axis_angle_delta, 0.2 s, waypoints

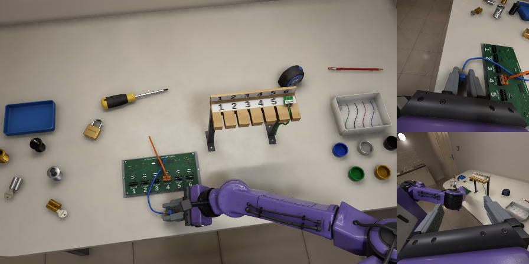R 426 13 433, -12 94 -31, 99 11 -4, 94. L 235 588 20, -43 63 -65, 83 56 0, 23. Camera 107 440 989, 35 19 -92, 52 -86 2

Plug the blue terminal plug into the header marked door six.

right position: 0.0 0.0 0.0
left position: 0.0 0.0 -0.1; rotation: -0.45 0.62 -0.64 0.1; gripper: 3.0
